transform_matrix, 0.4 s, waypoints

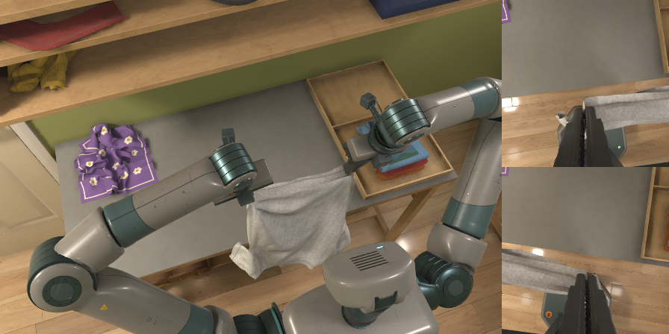R 369 -125 1260, 21 13 -97, 1 -99 -13, 3. L 374 138 1261, 21 -14 -97, 1 -99 15, 4. Base. Camera -53 260 2191, 47 -15 -87, -31 -95 -1
right matrix: 0.977 0.008 0.214 0.369 -0.020 -0.991 0.129 -0.125 0.213 -0.130 -0.968 1.260; gripper: 0.003
left matrix: 0.978 0.014 0.206 0.374 0.045 -0.988 -0.145 0.138 0.201 0.151 -0.968 1.261; gripper: 0.004
base: 0.000 0.000 0.000

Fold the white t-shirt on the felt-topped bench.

right matrix: 0.976 0.008 0.216 0.368 -0.021 -0.991 0.129 -0.125 0.215 -0.131 -0.968 1.260; gripper: 0.000
left matrix: 0.979 0.013 0.204 0.373 0.043 -0.989 -0.145 0.138 0.200 0.151 -0.968 1.262; gripper: 0.006
